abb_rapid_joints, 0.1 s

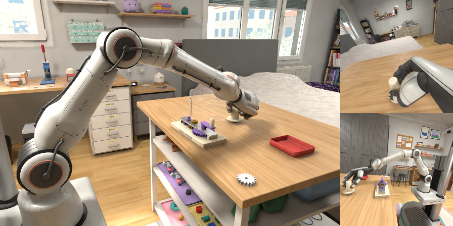R joints -1 31 84 58 23 -19, 864 150 62, 27 68 -67, 93 -37 0, 27, tips 21 41 176, 34 87 178, 9 91 178, -14 61 79, -31 59 72. Torso joints 290. Base. Camera 89 -616 393, 46 83 -32, 88 -48 0
MoveAbsJ [-1.0,31.1,84.4,58.4,23.2,-19.4], vmax, fine, tool0;
g_MoveTo 27.2;
Set_thumb [21.3,40.6,176.2];
Set_index [33.9,87.0,177.6];
Set_middle [9.2,91.1,177.6];
Set_ring [-14.0,61.3,79.4];
Set_little [-31.0,59.5,72.2];
Set_torso [290.2];
Set_base [0.0,0.0,0.0];

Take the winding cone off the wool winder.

MoveAbsJ [-1.1,31.3,84.9,60.3,22.5,-21.0], vmax, fine, tool0;
g_MoveTo 12.7;
Set_thumb [24.0,70.3,166.3];
Set_index [31.4,72.1,172.6];
Set_middle [8.4,76.1,171.6];
Set_ring [-14.2,61.7,79.0];
Set_little [-30.4,59.3,72.7];
Set_base [-0.2,0.1,0.0];
